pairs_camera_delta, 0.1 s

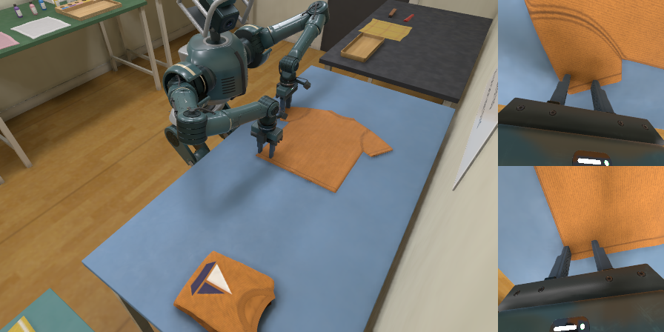R 65 -53 1230, 0 71 70, 82 40 -41, 40. L 164 -261 1435, 0 72 70, -57 57 -59, 40. Base. Camera 1643, 0 -71 -70

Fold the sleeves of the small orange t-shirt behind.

R: position x=+0 y=+1 z=+1 | L: position x=+0 y=+1 z=+1 | base forward=+0 left=+0 turn_left=+0.0
